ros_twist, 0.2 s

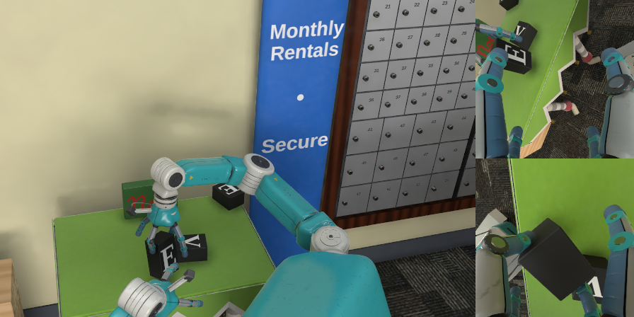R 552 -127 720, 4 13 -99, -1 -99 -13, 62, tips 0 -38 123, 75 0 122, 0 38 123, -76 0 122. L 394 74 770, 19 -72 -67, -97 -26 0, 126, tips 0 73 123, 73 0 123, 0 -73 123, -73 0 123. Camera -173 897 1769, 38 -76 -53, -88 -47 4

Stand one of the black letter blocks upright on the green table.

right_twist: {linear: {x: 0.188, y: 0.123, z: 0.012}, angular: {x: -0.43, y: -0.30, z: -1.37}}
right_gripper: {position: 0.048}
right_thumb: {thumb_x: 0.000, thumb_y: 0.000, thumb_z: 0.000}
right_index: {index_x: 0.000, index_y: 0.000, index_z: 0.000}
right_middle: {middle_x: 0.000, middle_y: 0.000, middle_z: 0.000}
right_ring: {ring_x: 0.000, ring_y: 0.000, ring_z: -0.002}
left_twist: {linear: {x: 0.000, y: 0.000, z: 0.000}, angular: {x: 0.00, y: 0.00, z: 0.00}}
left_gripper: {position: 0.126}
left_thumb: {thumb_x: 0.000, thumb_y: 0.000, thumb_z: 0.000}
left_index: {index_x: 0.000, index_y: 0.000, index_z: 0.000}
left_middle: {middle_x: 0.000, middle_y: 0.000, middle_z: 0.000}
left_ring: {ring_x: 0.000, ring_y: 0.000, ring_z: 0.000}
